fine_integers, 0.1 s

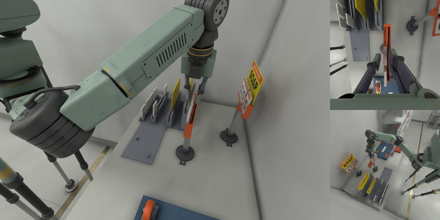R 747 141 295, 1 21 -98, 100 -4 0, 22. Base. Camera 760 -304 562, -19 77 -61, 97 25 2
74684,14066,29490,-21527,-20640,-2289,2210,0,0,0

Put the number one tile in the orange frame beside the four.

73438,14679,31791,-21528,-20644,-2301,3010,-14,1,0
